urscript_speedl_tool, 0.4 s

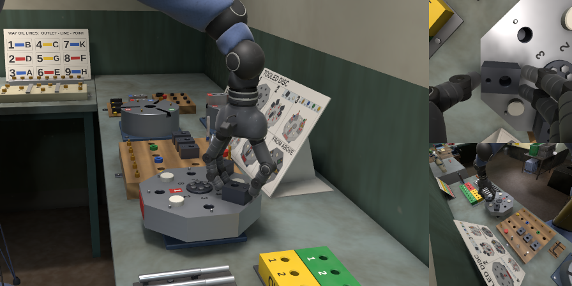R 62 422 951, -1 100 0, -86 -1 51, 54, tips 0 -39 176, 15 37 178, -15 37 178. Camera 1356, 1 33 94, 100 -3 0

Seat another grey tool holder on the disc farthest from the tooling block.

speedl(in_tool([-0.094, 0.105, -0.070, 0.01, 0.00, -0.26]), a=5)
rq_move(150)
set_thumb([0.000, -0.004, 0.002])
set_index([0.000, 0.007, 0.000])
set_middle([0.000, 0.010, 0.000])
